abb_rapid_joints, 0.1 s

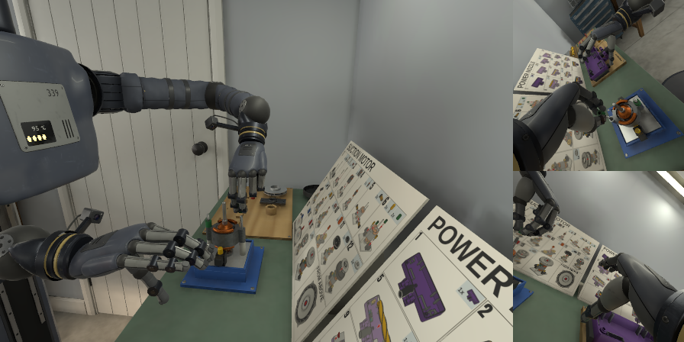R joints -30 12 -23 139 -50 -29 51, 414 -124 126, 76 11 -64, 65 -3 76, 96, tips 15 -12 123, 21 106 124, 4 106 125, -13 107 122, -28 104 102. L joints 88 46 -97 106 111 -50 -40, 464 77 150, 0 -4 -100, 2 100 -4, 4, tips 15 -38 124, 24 -57 125, 6 -57 125, -11 -43 56, -22 -42 50. Torso joints 748. Base. Camera 561 -421 372, -12 95 -28, 99 12 -1
T_ROB_R: MoveAbsJ [-29.6,12.2,-22.8,138.7,-49.8,-29.1,51.3], vmax, fine, tool0;
T_ROB_R: g_MoveTo 96.0;
T_ROB_R: Set_thumb [15.0,-12.1,123.1];
T_ROB_R: Set_index [21.1,105.7,124.2];
T_ROB_R: Set_middle [4.0,106.4,125.3];
T_ROB_R: Set_ring [-12.5,106.7,121.6];
T_ROB_R: Set_little [-28.2,104.4,102.2];
T_ROB_L: MoveAbsJ [88.4,45.5,-96.8,106.3,110.9,-50.4,-40.0], vmax, fine, tool0;
T_ROB_L: g_MoveTo 4.0;
T_ROB_L: Set_thumb [15.1,-37.9,124.3];
T_ROB_L: Set_index [23.6,-56.5,125.1];
T_ROB_L: Set_middle [5.7,-57.2,124.9];
T_ROB_L: Set_ring [-10.5,-43.2,55.9];
T_ROB_L: Set_little [-22.1,-41.6,50.4];
Set_torso [748.1];
Set_base [0.0,0.0,0.0];

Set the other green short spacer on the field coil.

T_ROB_R: MoveAbsJ [-29.6,12.2,-22.9,138.7,-49.8,-29.1,51.2], vmax, fine, tool0;
T_ROB_R: Set_thumb [14.9,-12.0,123.1];
T_ROB_R: Set_index [21.1,105.6,124.3];
T_ROB_R: Set_middle [3.9,106.3,125.3];
T_ROB_R: Set_ring [-12.6,106.7,121.6];
T_ROB_R: Set_little [-28.2,104.3,102.2];
T_ROB_L: MoveAbsJ [87.9,45.8,-96.8,106.3,110.7,-50.1,-40.5], vmax, fine, tool0;
T_ROB_L: g_MoveTo 0.0;
T_ROB_L: Set_thumb [15.5,-49.9,120.3];
T_ROB_L: Set_index [22.2,-49.8,122.5];
T_ROB_L: Set_middle [5.6,-51.9,123.1];
T_ROB_L: Set_ring [-10.7,-43.4,55.8];
T_ROB_L: Set_little [-21.4,-40.8,51.2];
